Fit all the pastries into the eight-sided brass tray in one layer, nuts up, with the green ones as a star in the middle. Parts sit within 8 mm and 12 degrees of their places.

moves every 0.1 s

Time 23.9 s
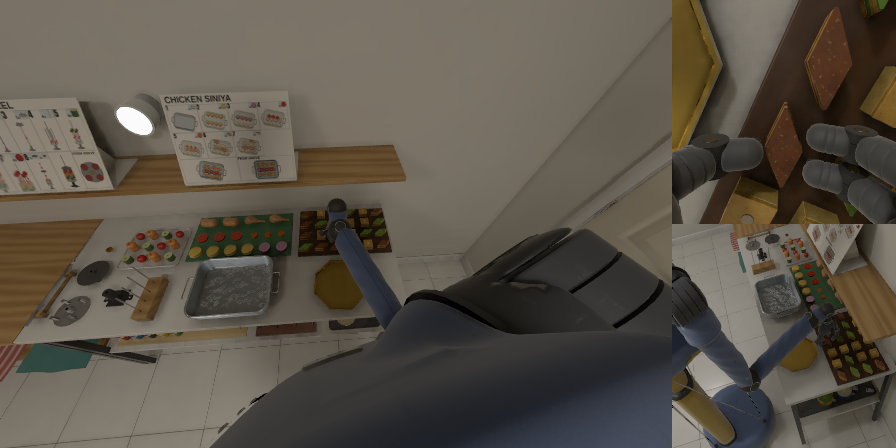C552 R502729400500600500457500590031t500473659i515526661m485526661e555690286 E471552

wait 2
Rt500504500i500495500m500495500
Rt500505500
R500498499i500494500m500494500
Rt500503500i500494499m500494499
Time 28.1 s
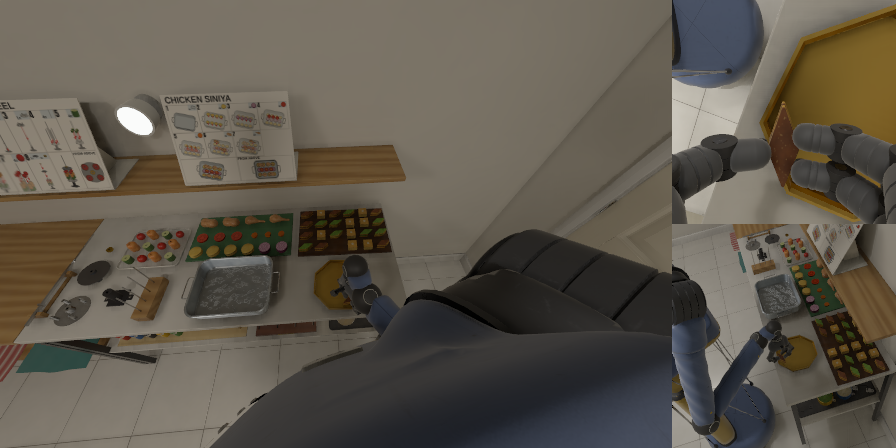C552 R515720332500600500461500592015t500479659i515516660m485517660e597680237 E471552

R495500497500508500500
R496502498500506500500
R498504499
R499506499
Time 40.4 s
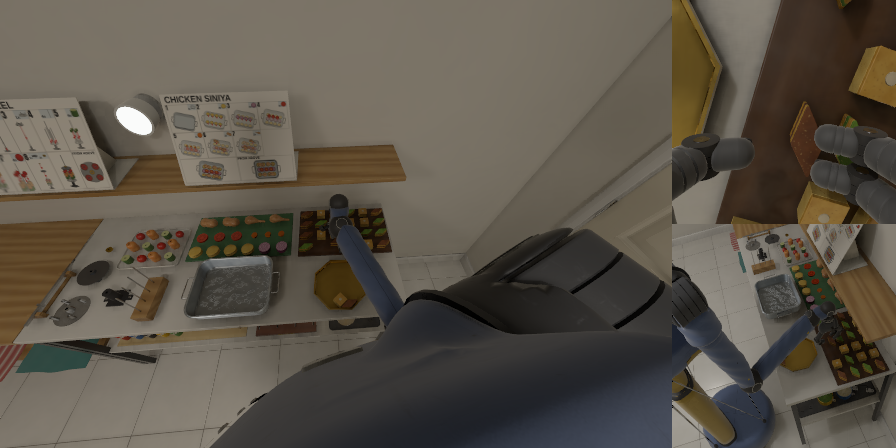C552 R505723401499600500470500596043t500466658i515532660m485532660e557690288 E471552

R550499502500509499500
R550500502500509499500
R550501502500509499500
R548501502500509499500
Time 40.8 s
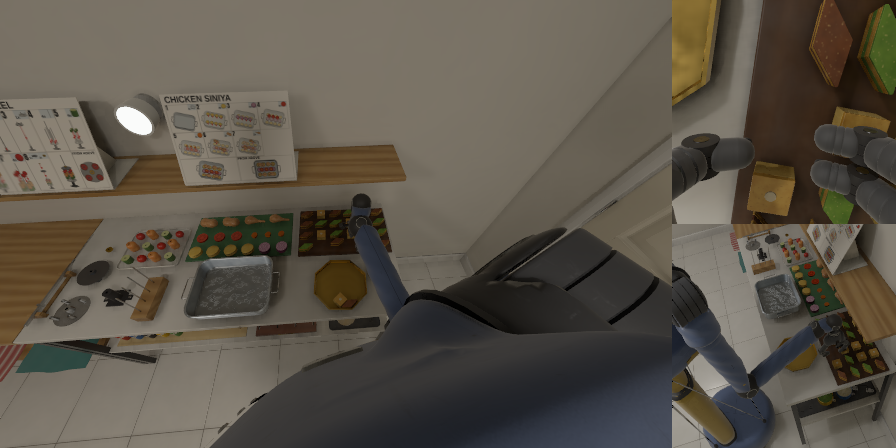C552 R527724402499600500484500599043t500466658i515532660m485532660e562690283 E471552

R538502501500509499500
R525504500500508499500
R511502500500505499500
hold
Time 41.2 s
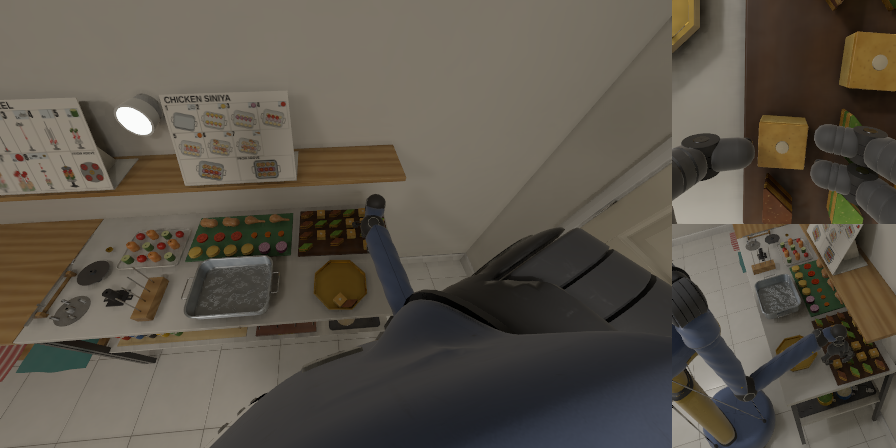C552 R539726403499600500494500600043t500466658i515532660m485532660e564690281 E471552

R500498499
R500499498501500499500
hold
hold
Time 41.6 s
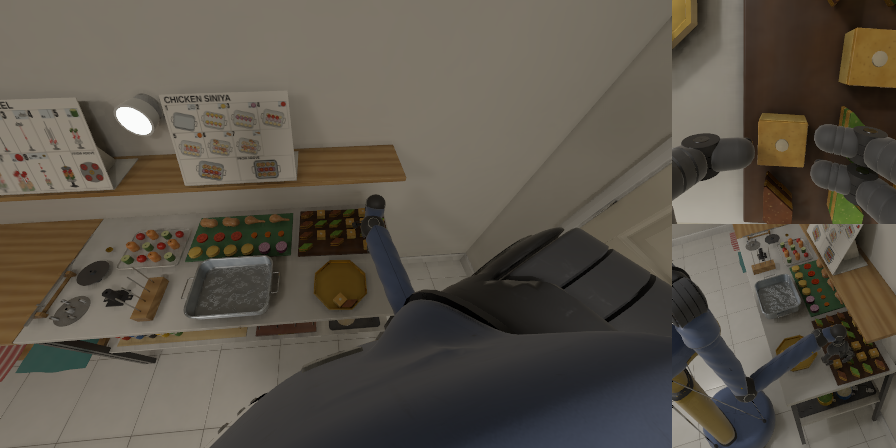C552 R539726403500600500495500600043t500466658i515532660m485532660e566690281 E471552

R500499498
R501500497
R501505498
R500508498
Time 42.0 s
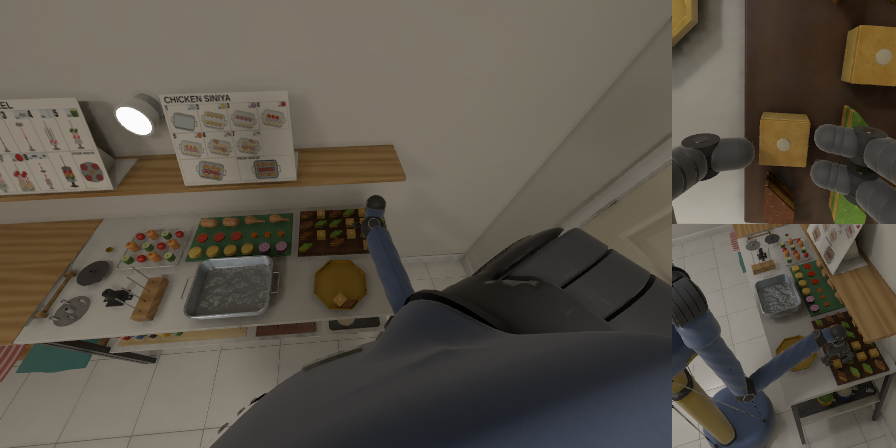C552 R539727403500600500495500600043t500466658i515532660m485532660e565690280 E471552

R499506498
R500501499e501499503
hold
hold
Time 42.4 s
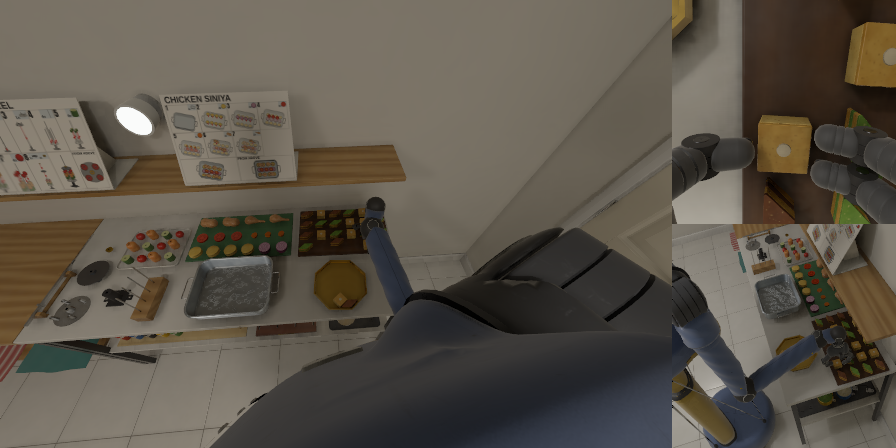C552 R540729403500600500495500600043t500466658i515532660m485532660e566690280 E471552

Rt500506501i500496500m500495500
Rt500507501i500495500
Rt500506500i500495500m500495500
Rt500503500i500495500m500495500
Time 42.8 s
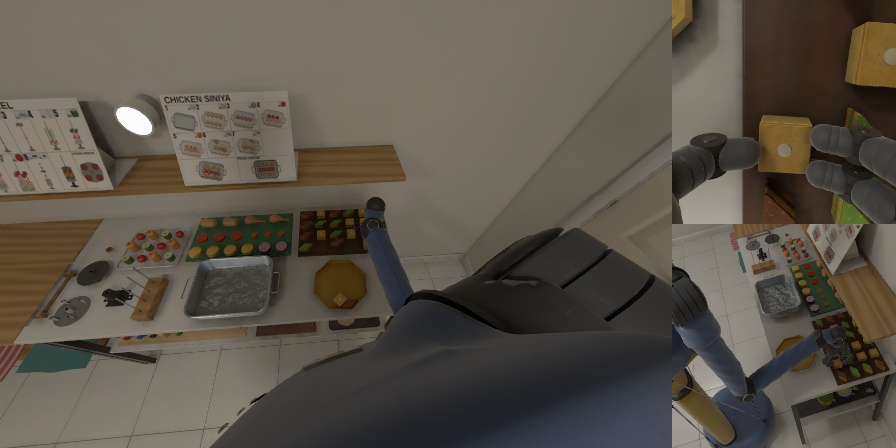C552 R539729402500600500495500600034t500471659i515528660m485528660e566690280 E471552

Rt500499499i500499500m500499499
Rt500501498i500499499m500498499
Rt500503497i500498498m500497498
Rt500502499i500499499m500498499
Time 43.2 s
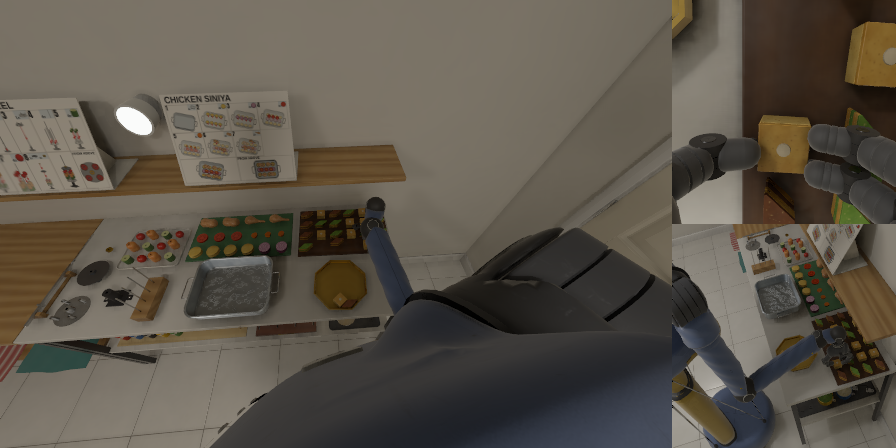C552 R539729403500600500495500600033t500471658i515527660m485527660e566690280 E471552

Rt500503499i500497499m500497499
Rt500504499m500496499
Ri500496499
R499494499t500505498m500496499
R499488497
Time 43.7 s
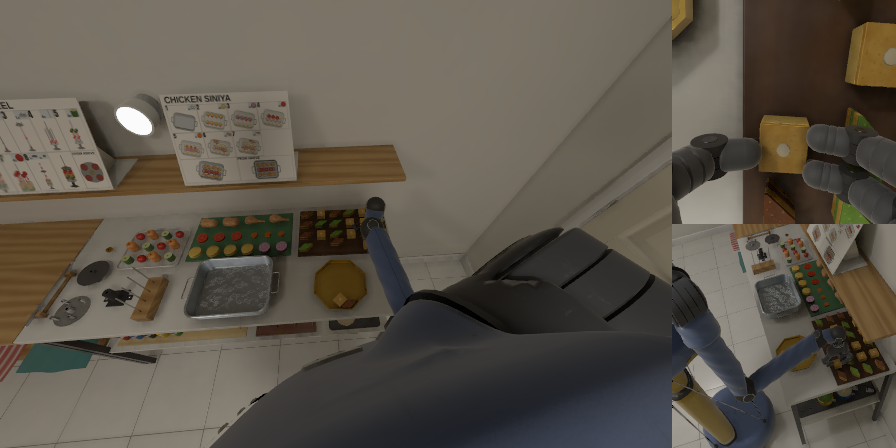C552 R539728402500600500495500600031t500472658i515526659m485526660e566690280 E471552

R497479491m500496499
R494474483
R492481476500501500500t500504499
R491492472
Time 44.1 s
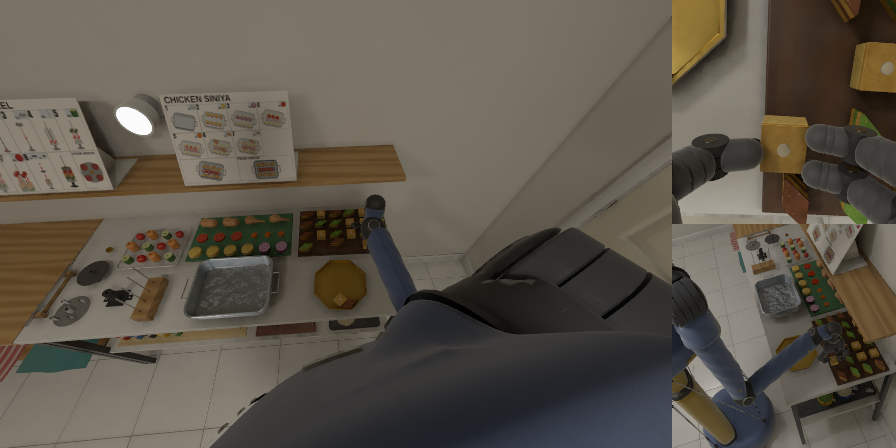C552 R537720396500600501495499600029t500473658i515525659m485525660e571689278 E471552

R490499471
R490499472t500504499i500496500m500496499
R490499471499501500500
R490499471
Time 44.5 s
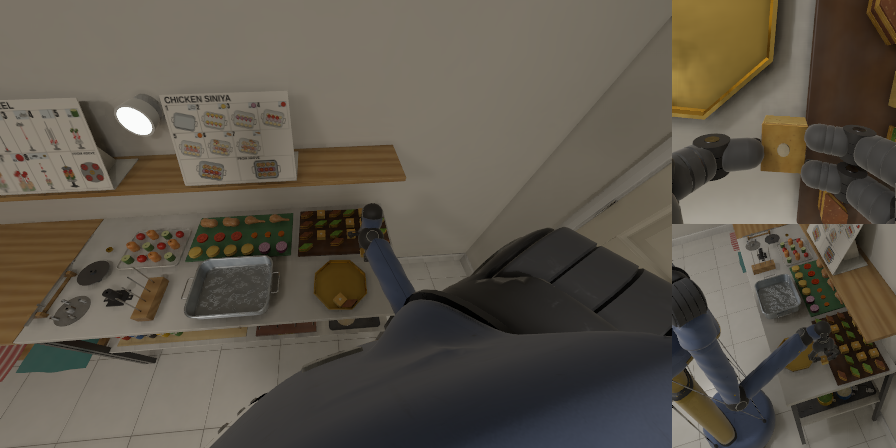C552 R533720385500600501496499600028t500473659i515524660m485524660e575689269 E471552

R490499471t500505498i500496499m500495499
R490498471
R490498471
R490499471500501501500
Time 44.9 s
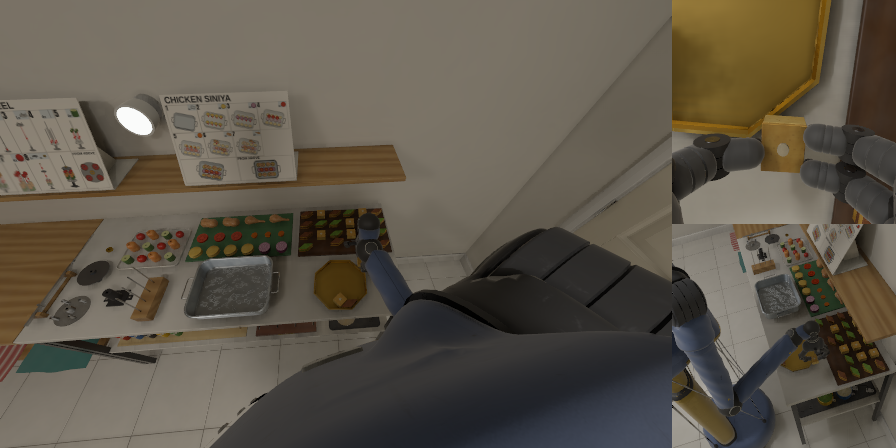C552 R529720373500600501497499600027t500474659i515524660m485524660e579688260 E471552

R490499471
R490499471
R491499471
R490499470499501500500e513495485
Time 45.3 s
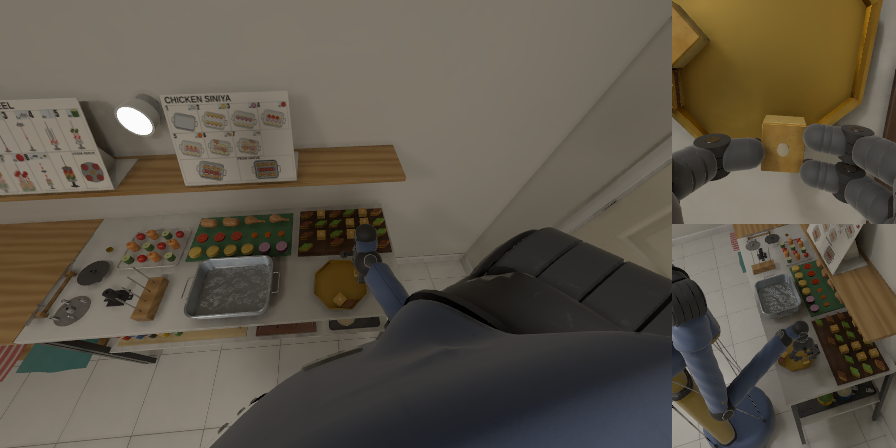C552 R525720361500600501497499600027t500474659i515523660m485523660e583687252 E471552

R490498471
R490499471
R490499471
R490499472500501500500
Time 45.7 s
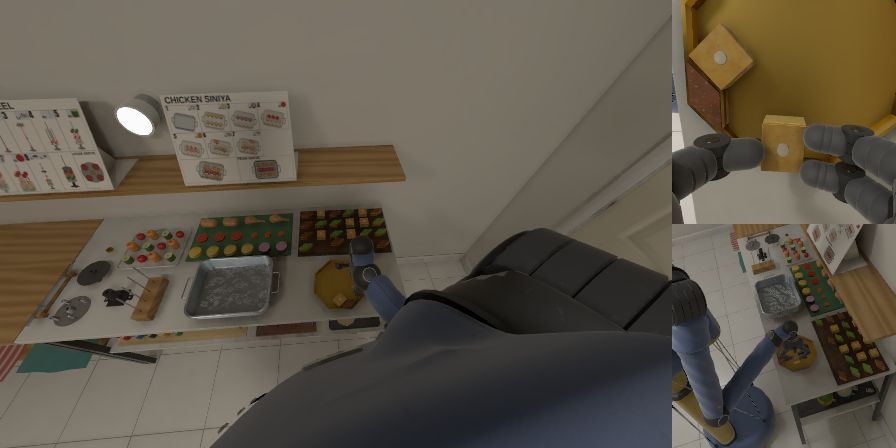C552 R521720349500600500498500600027t500474659i515523660m485523660e590684246 E471552

R492499477
R494499483
R496498491
hold
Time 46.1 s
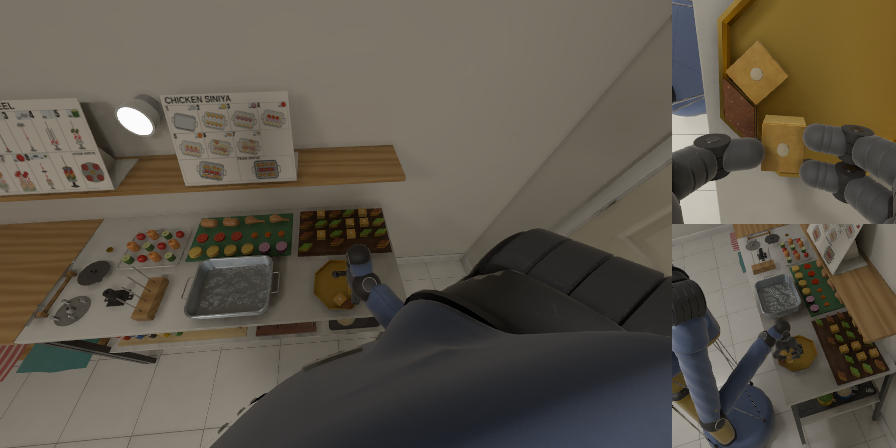C552 R518720342500600501499499600027t500474659i515523660m485523660e594683244 E471552

R500499499
hold
hold
hold
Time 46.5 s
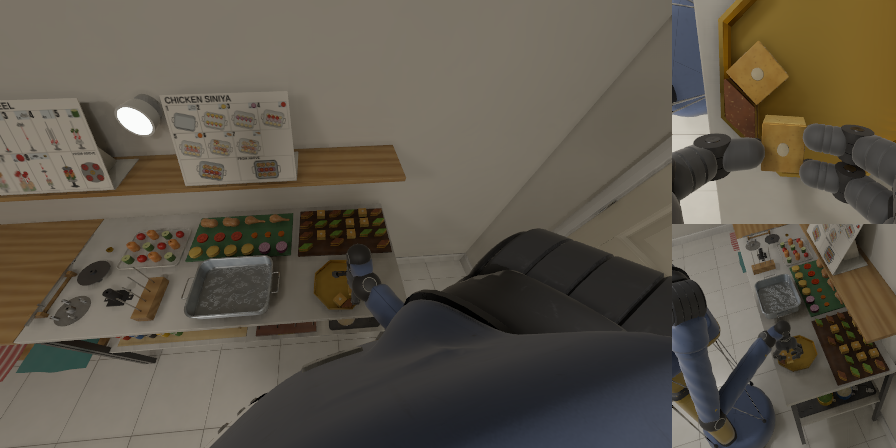C552 R518720342500600500499500600027t500474659i515523660m485523660e593683243 E471552

R499501498
R498504497500501500500
R499508497
R500510498
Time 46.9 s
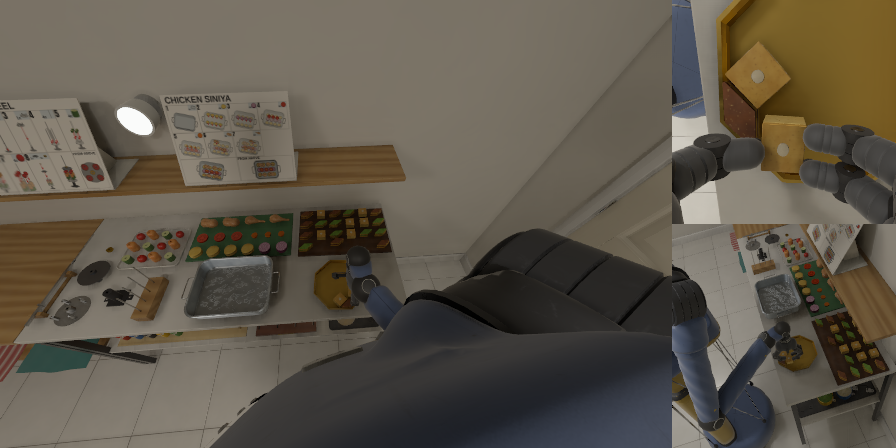C552 R518723342500600500500500600027t500474659i515523660m485523660e593683242 E471552

R500512498
R499512498
R499509498
R499505498
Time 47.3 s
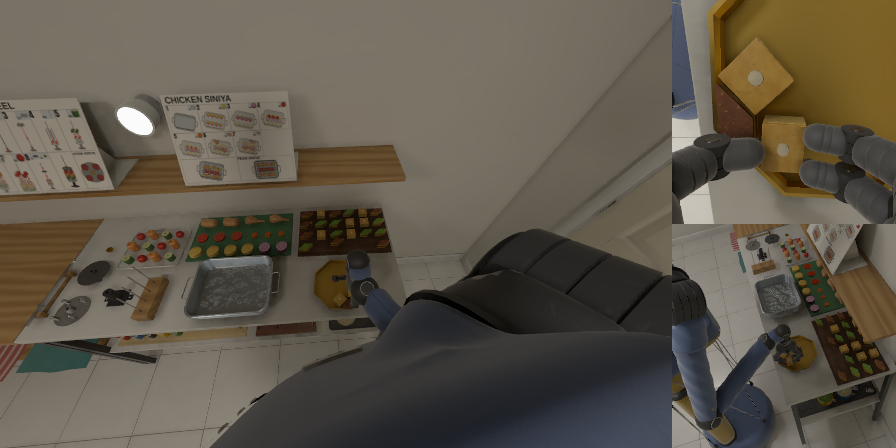C552 R518728341500600500500500600027t500474659i515523660m485523660e591683239 E471552

hold
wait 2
Rt500503499i500498499m500498499
R500498499t500501500i500499500m500499500
R500497499t500498500i500502500m500502500
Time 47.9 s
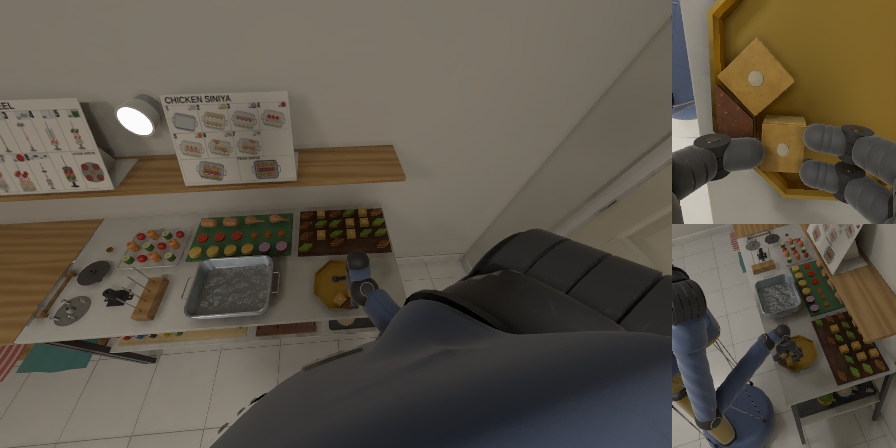C552 R518728341500600500500500600027t500474659i515523660m485523660e591683239 E471552

R499497499t500497500i500503500m500503500
R499495499t500495500i500505500m500505500
R498493501i500505500m500505500
R488490511500497500500
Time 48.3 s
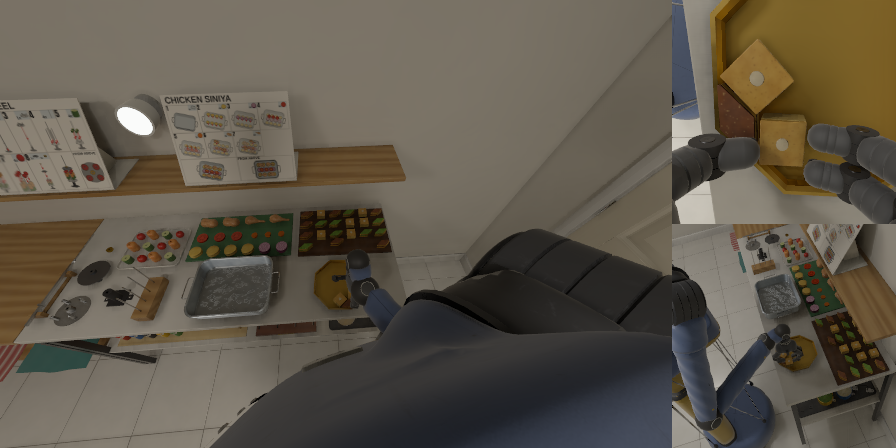C552 R518726341500600500500500600036t500470659i515528660m485528660e592683240 E471552

R477490523500494500500
R469493533500492500500
R465497537500492500500
R463498537500492500500
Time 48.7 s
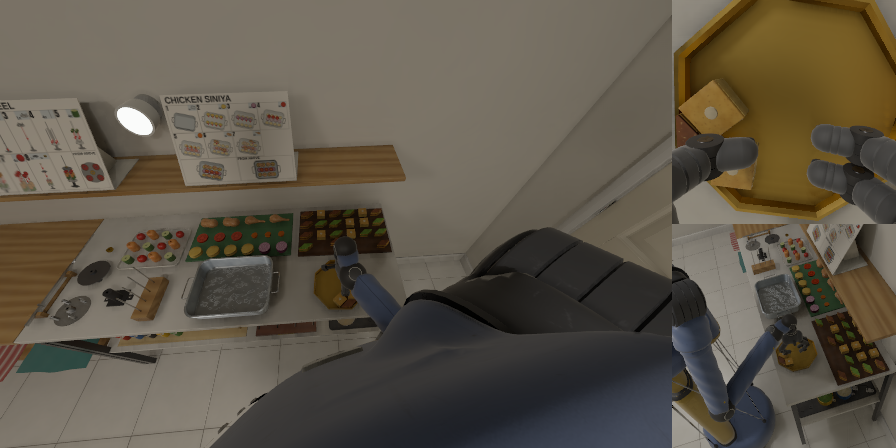C552 R506724354500600500490500600038t500469659i515529660m485529660e582687255 E471552

R464498536500492500500
R464498536500493500500
R464498536501493501500
R465497537501492501500
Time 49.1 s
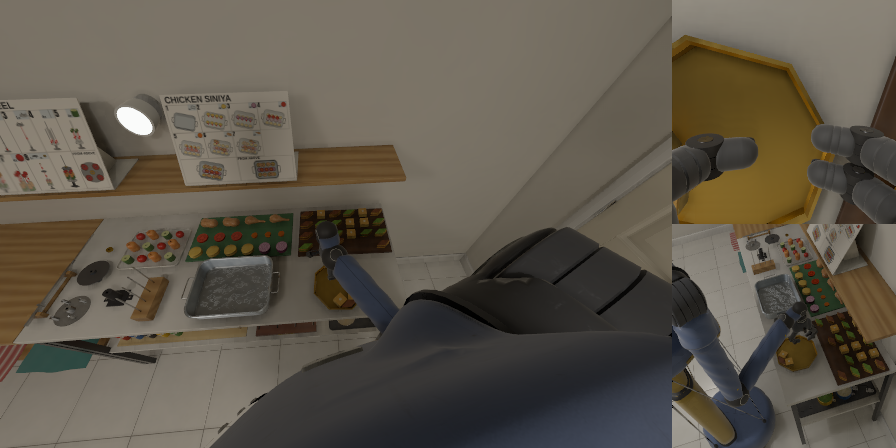C552 R493724368501600500480501598038t500469659i515530660m485529660e567690272 E471552

R465498536501492501500
R464498536501492500500
R464498536501493500500
R464499537501493501500
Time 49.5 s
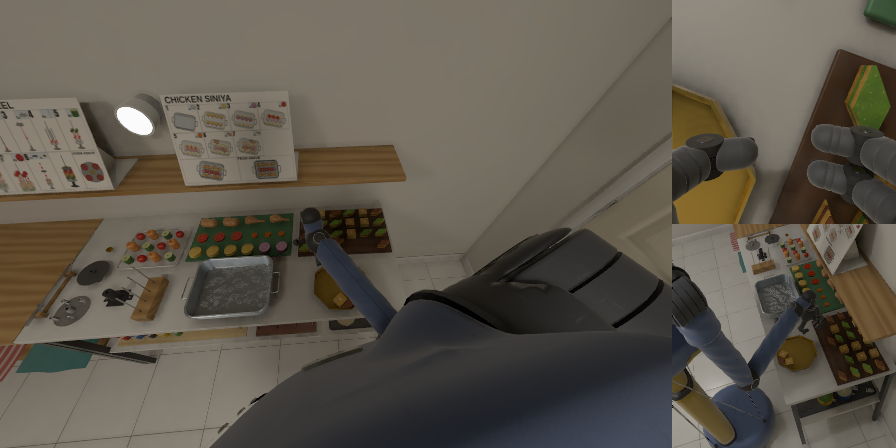C552 R476724386501600500468501595038t500469659i515530660m485529660e551690287 E471552

R466500535501493501500
R473502526501492501500
R483503517501493500500
R492502508501496501500
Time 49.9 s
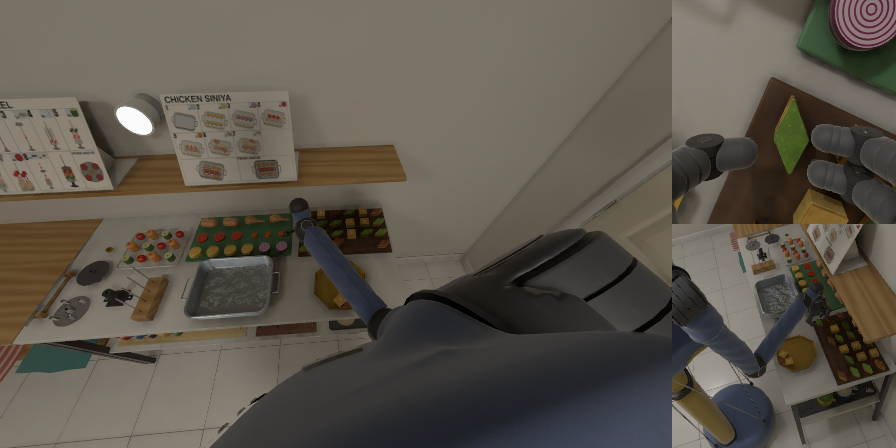C552 R465726398501600499458501591038t500469659i515530660m485529660e539688296 E471552

R498499501501498501500
R500498498
hold
R500500499t500504500i500497500m500497500
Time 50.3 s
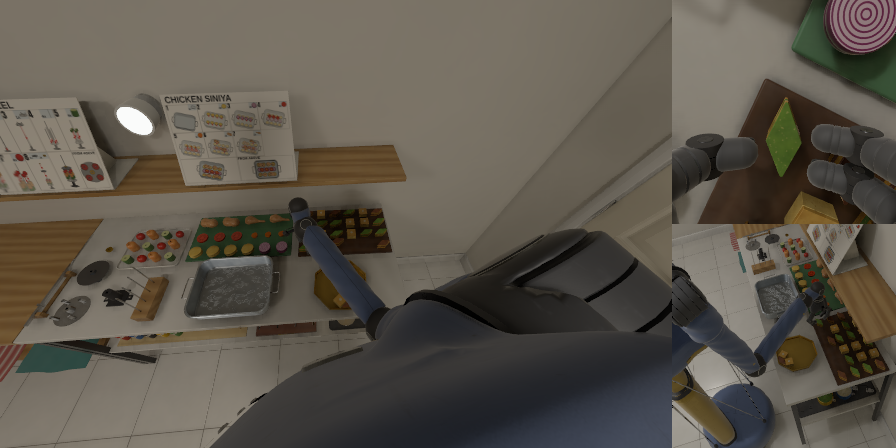C552 R464726398500600500456500590038t500469659i515530660m485529660e538688296 E471552

R500505499500501500500t500505499i500498499m500498499
R500508498t500503500i500497500m500497500
R499506498t500502499i500499499m500499499
Rt500502499i500498499m500498499
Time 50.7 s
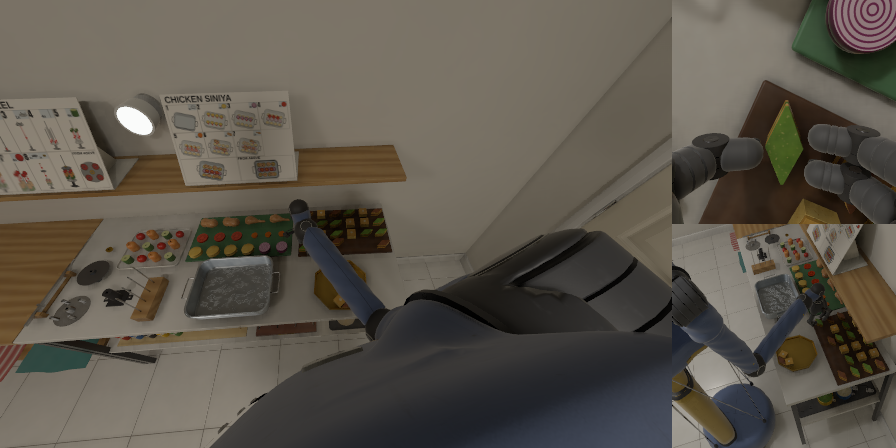C552 R464729398500600500457500590032t500473659i515527660m485527660e538688295 E471552

R500499499t500504498i500497499m500497499
Rt500498501i500501501m500501501
Rt500498501i500500501m500500501
hold
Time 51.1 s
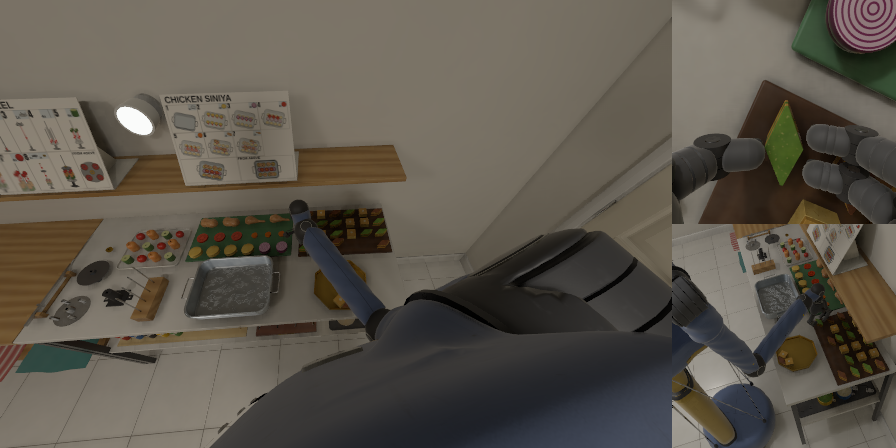C552 R464729398500600500457500590030t500473658i515526660m485526660e538688295 E471552

Rt500504500i500495500m500495500
Rt500505500
Ri500495500m500495500
Rt500503500i500495500m500495500
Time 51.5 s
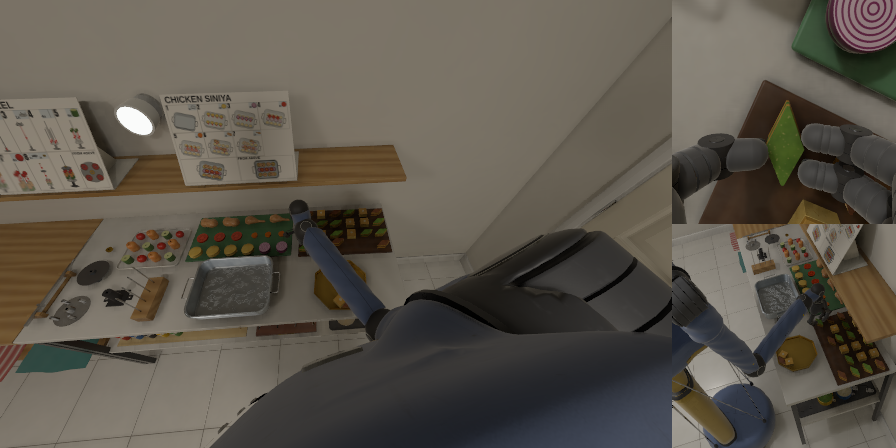C552 R464729398500600500457500590023t500477658i515522660m485522660e538688295 E471552

Rt500502500i500495500m500495500
Rt500498500i500495500m500499500
Rt500500499i500499499m500499499
Rt500502498i500499499m500498499
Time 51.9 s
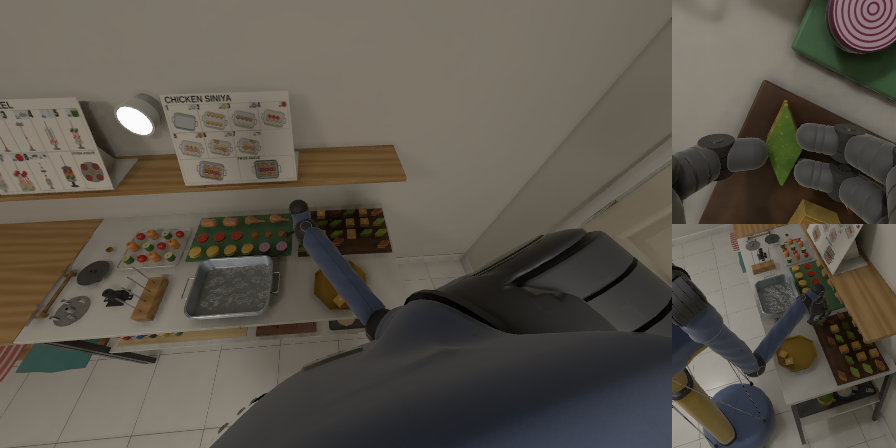C552 R464729398500600500457500590020t500476659i515518660m485519660e538688295 E471552

Rt500503498m500498499
Ri500500499m500499499
Rm500498499
hold
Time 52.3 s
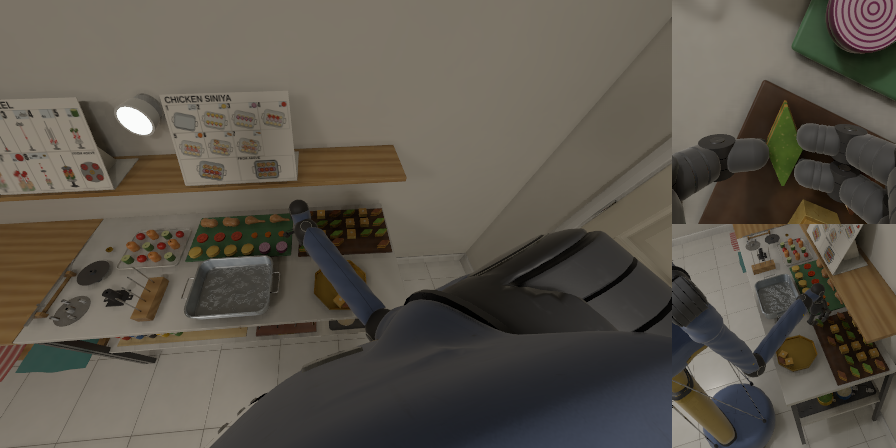C552 R464729398500600500457500590019t500477658i515519660m485519660e538688295 E471552

Rt500503500i500498500m500496499
hold
R500496499t500503499
R500491499t500504498i500498499
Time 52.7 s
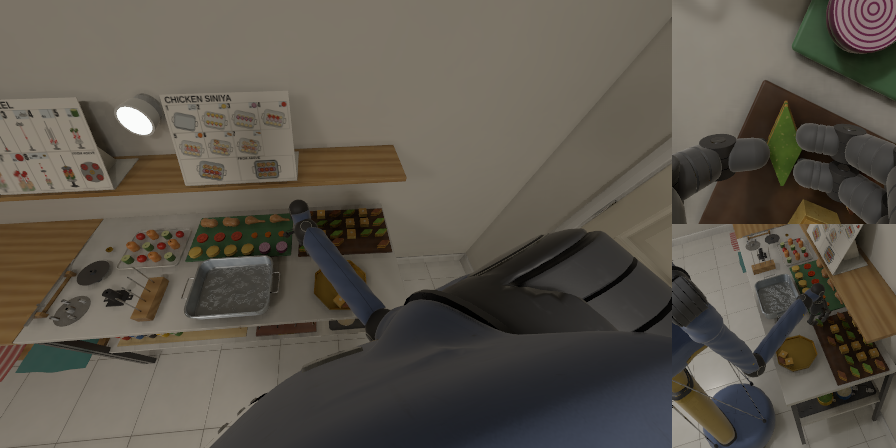C552 R464728398500600500457500590018t500478659i515518660m485519660e538688295 E471552

R503484495500496500500
R508476488500489500500i500498499e509501498
R514477481500483500500e512503490
R518488477500481500500i500497499m500496498e512505481
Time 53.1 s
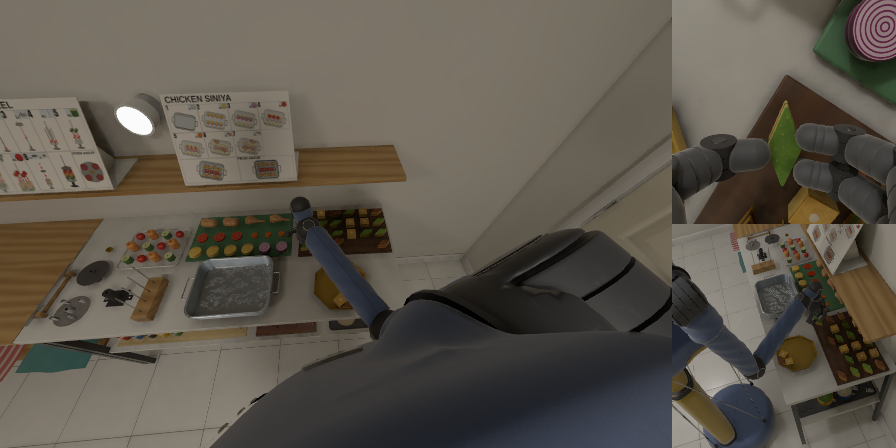C552 R468721394500600500444500583017t500478658i515518660m485518660e542688293 E471552

R519497474500482500500t500504498e511506474
R519499474500482499500t500505498m500495498e510505472
R519499474500481499500i500497499e510504472
R520499475500481500500e510504472
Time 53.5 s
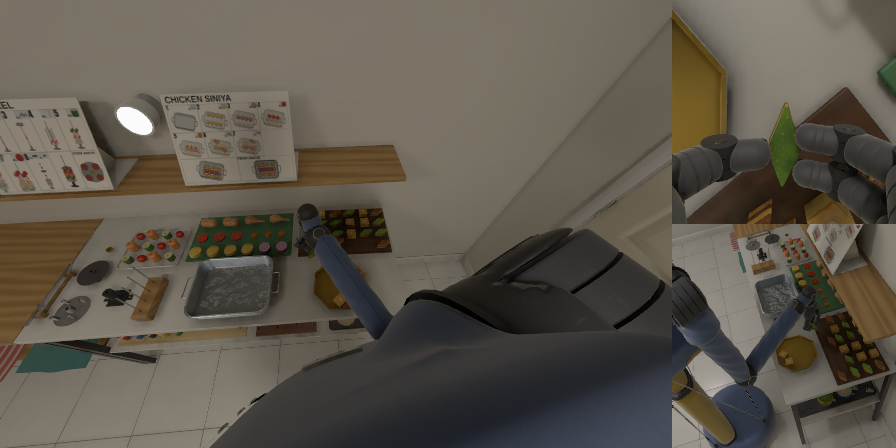C552 R476720384500600501424499565016t500479658i515518660m485518660e547691281 E471552

R520500474499482500500i500496499m500495498e509503472
R520499474499482499500e509502472
R520499474500481499500
R520499474500482500500
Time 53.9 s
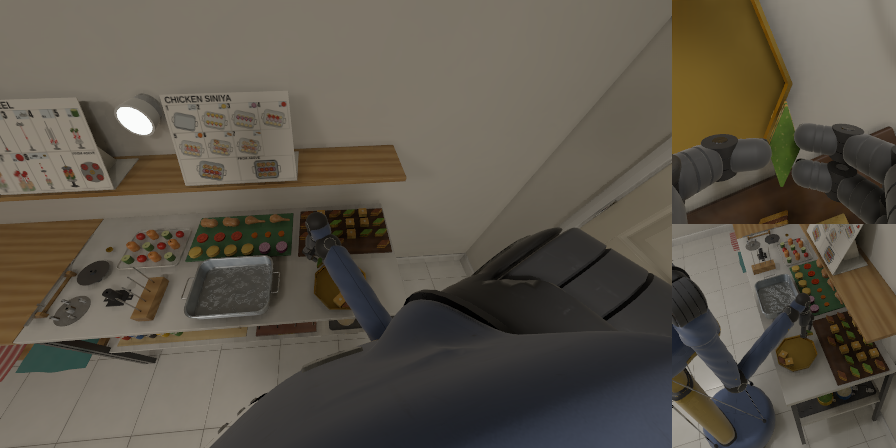C552 R485720373500600500409500541016t500479658i515517660m485517660e551692268 E471552

R520499474500482500500
R519499474500482499500
R520500475500482499500
R520500475500481499500
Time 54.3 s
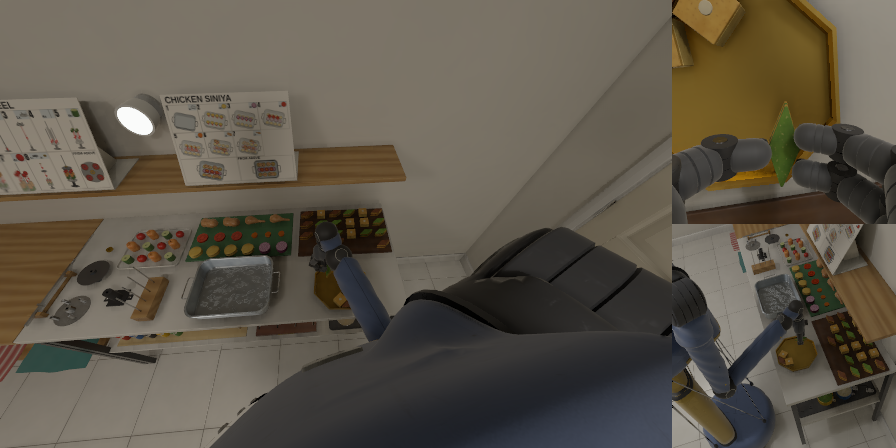C552 R493720363500600501401500515016t500479658i515517660m485517660e555691254 E471552

R520499474500481500500
R519499474499482500500e509496470
R519499474500482499500e520495477
R520499475500482499500e523494477
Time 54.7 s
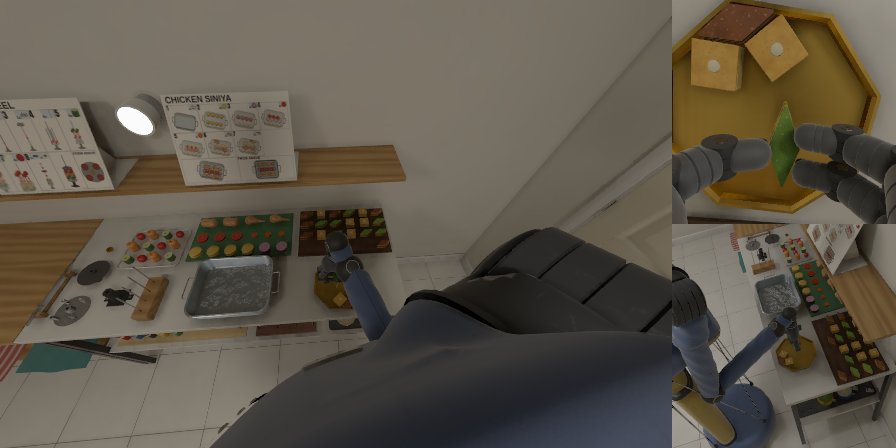C552 R501720354499600500400499491016t500479658i515517660m485517660e560690242 E471552

R519499477500482500500e512494475
R514499482500482500500e507495479
R508499488500485499500e508497490
Re506499498
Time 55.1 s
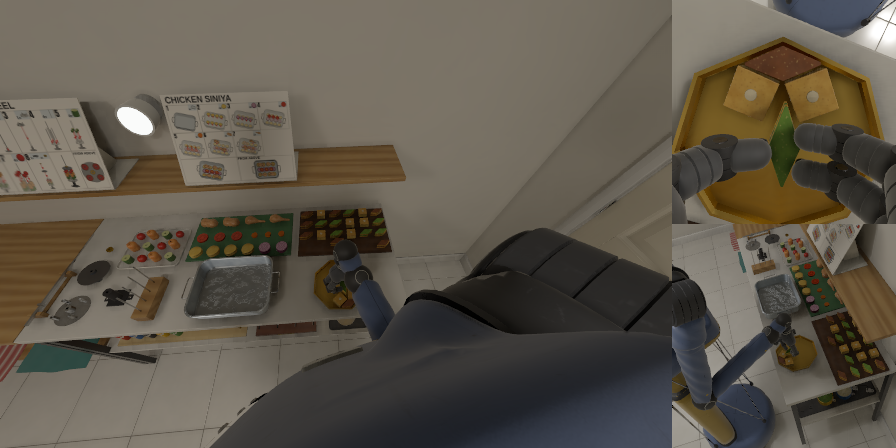C552 R508720346500600501407500463016t500479658i515517660m485517660e565687233 E471552

hold
R499499499
hold
R500501498
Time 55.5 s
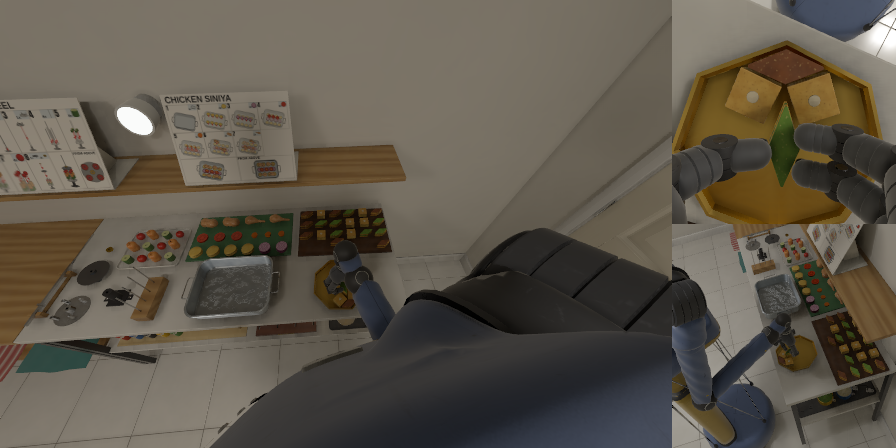C552 R508720345500600500408500462016t500479658i515517660m485517660e566687233 E471552

R501504497500501500500
R501507497500502500500
R500509498
R500511498
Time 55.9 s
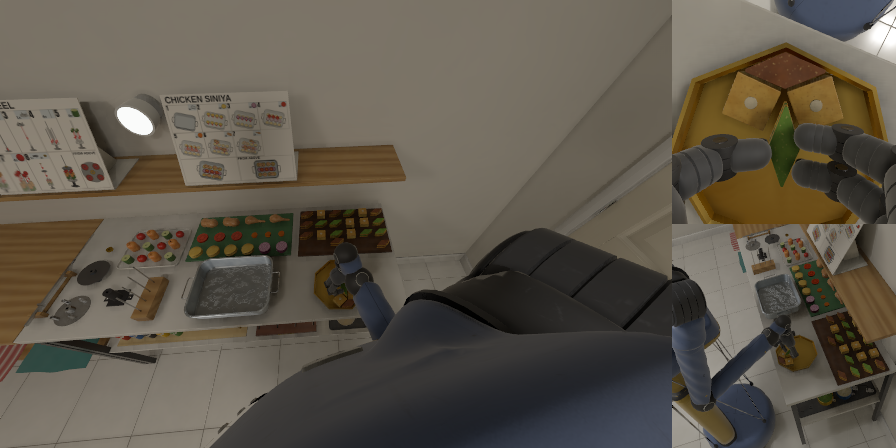C552 R509723345500600500407500463016t500479658i515517660m485517660e566687232 E471552

R500512498
R500510497
R500507497
R500503498
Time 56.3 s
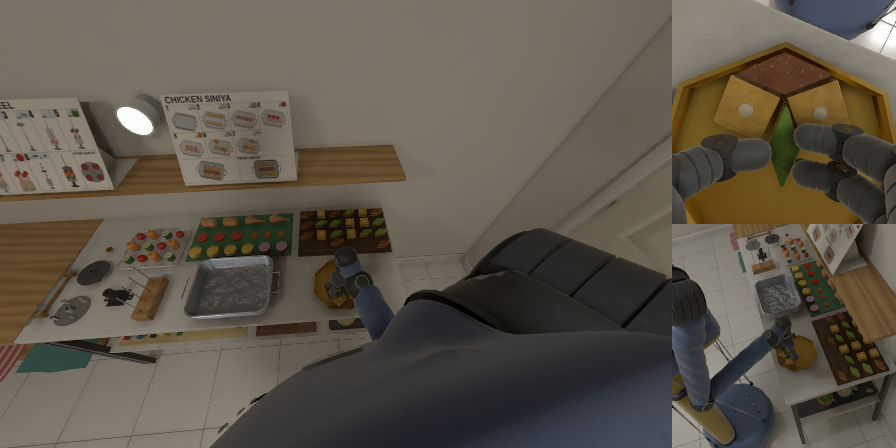C552 R509728344500600500407500463016t500479658i515517660m485517660e567687231 E471552

hold
R500499499
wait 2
R499498499t500503499i500498499m500497499
Rt500499500i500499500m500499500
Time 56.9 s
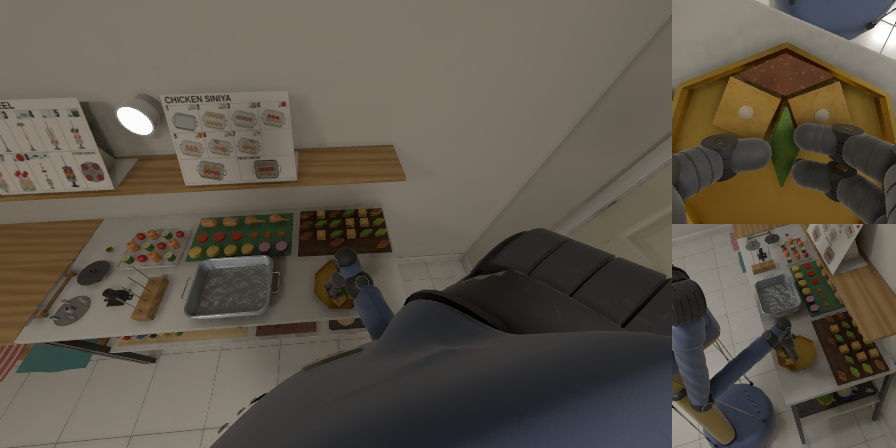C552 R509728344500600500407500463016t500479658i515517660m485517660e567686230 E471552

R500497499t500498500i500502500m500502500
R500497499t500497500i500503500m500503500
R500495499t500495500i500507500m500506500
R500492500500501500500t500495500i500508500m500508500
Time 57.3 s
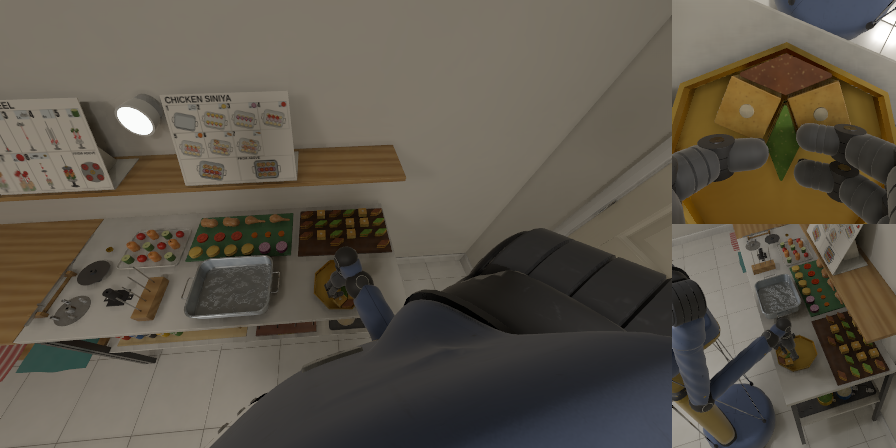C552 R509727344500600500407500463021t500476659i515519660m485520660e567686231 E471552

R507489508500507500500m500506500
R514489517500514500500i500504500
R519493524500518500500
R521497526500519500500
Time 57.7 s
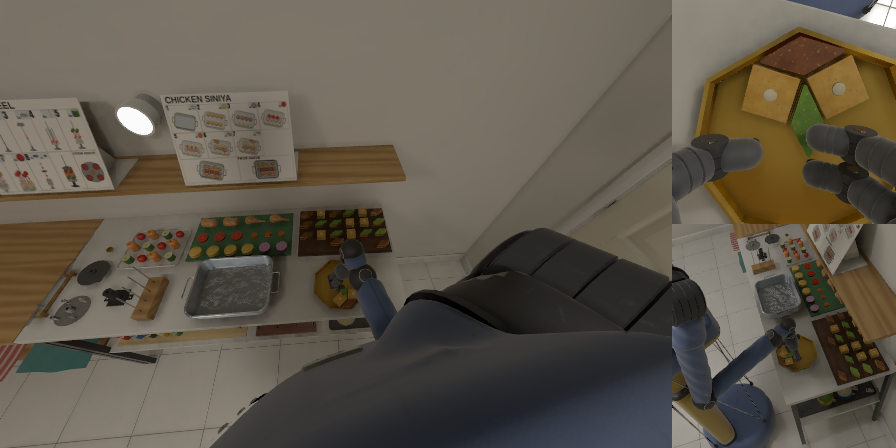C552 R513724349500600500403500476031t500472659i515526660m485526660e564688235 E471552

R522499527500519499500
R522499527500518499500e501504522
R523498527501518499500e502503522
R523498527501518500500e501503522
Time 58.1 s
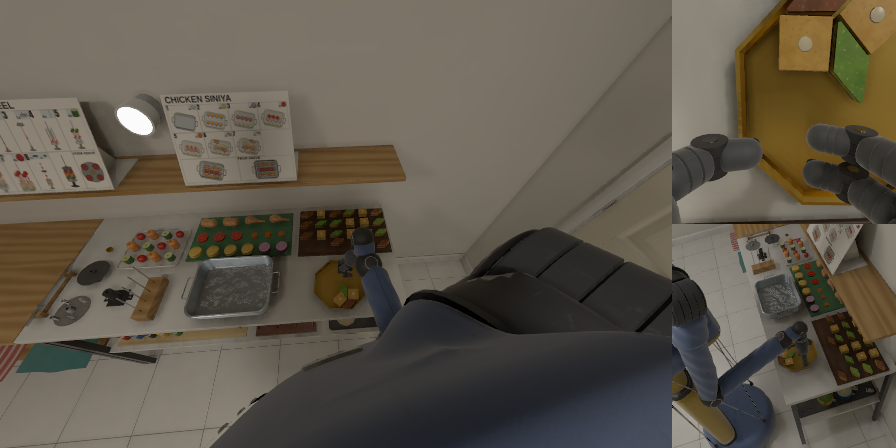C552 R524724362500600500400500507031t500472659i515526660m485526660e562690243 E471552

R522498527501518499500e501503523
R522499526500518499500e501503524
R522498527500518499500e503502525
R522498527500518499500e503502525
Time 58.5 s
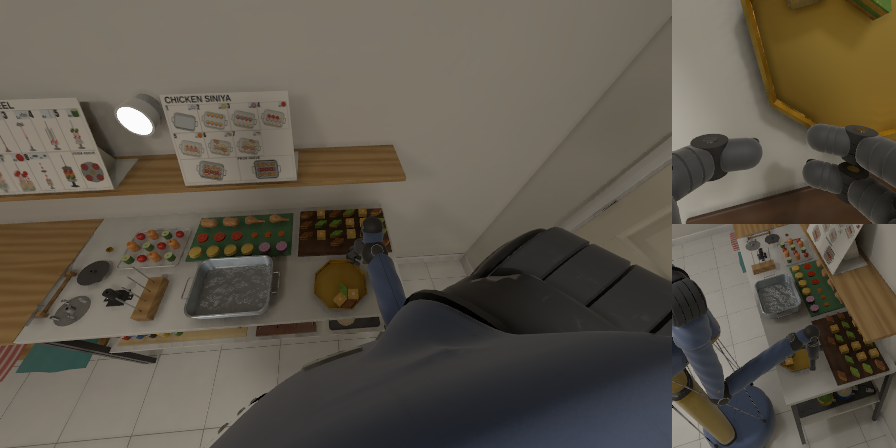C552 R532724373500600500405500530031t500472659i515526660m485526660e562691252 E471552

R522498527501518499500e503501525
R522499526501518500500e504501525
R522498526501518500500e505500526
R522498527500518499500e504500527
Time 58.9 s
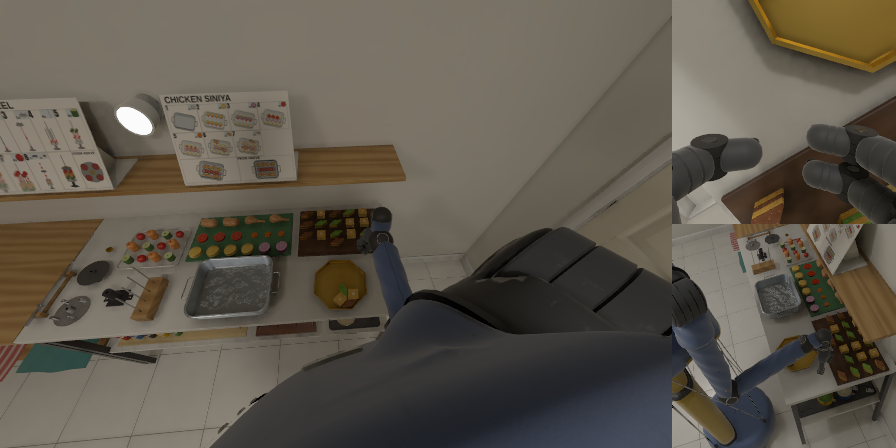C552 R543724386499600500418499558031t500472659i515526660m485526660e563691263 E471552

R522498527500518499500e504499527
R523499527501518499500e505498527
R523501526501519499500e505498526
R521502525501519500500e504498525
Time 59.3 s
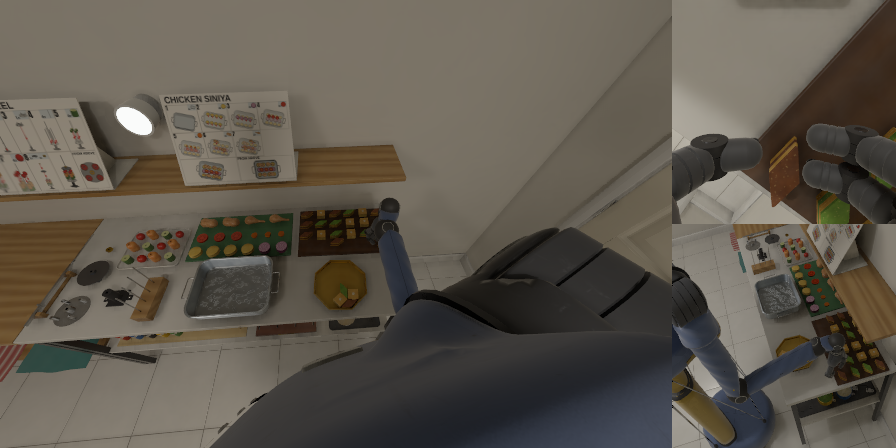C552 R552724396500600500434500575031t500472659i515526660m485526660e565691274 E471552

R516502520501518500500e505498521
R510502513500516499500e505498515
R505501505500510499500e503498508
hold
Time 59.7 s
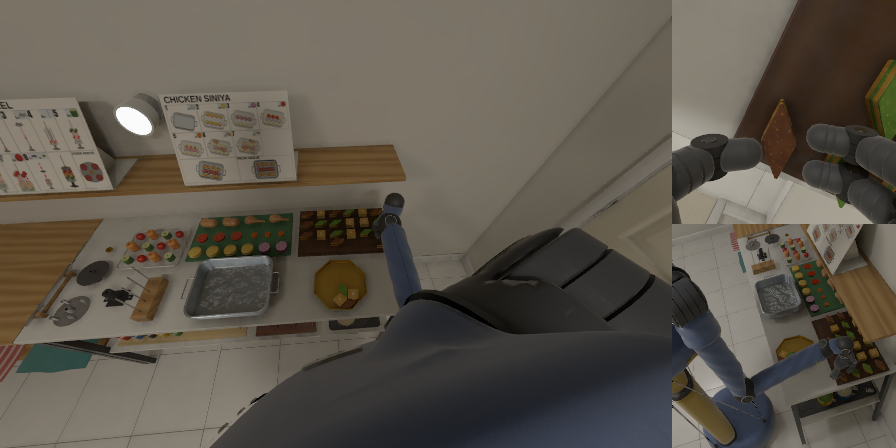C552 R558726404500600500456500590031t500472659i515526660m485526660e567690280 E471552

R500498498501501500500
hold
hold
R500499497
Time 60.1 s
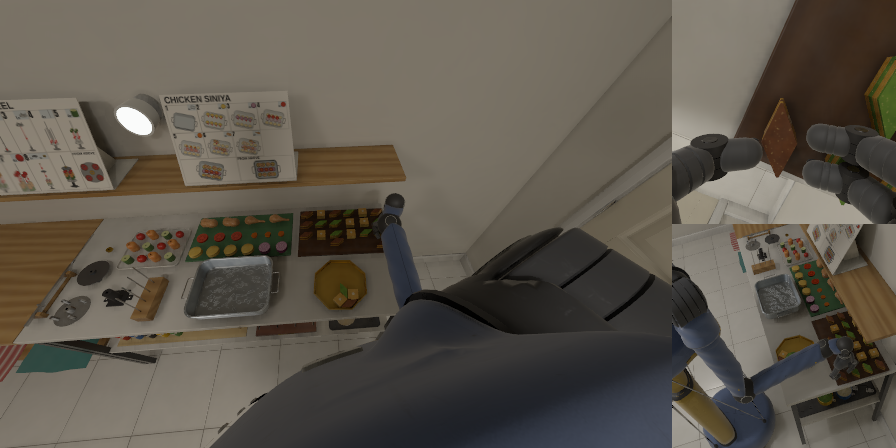C552 R558726404500600500457500590031t500472659i515526660m485526660e567690280 E471552

R501500496
R501504496
R500507497
R499506498
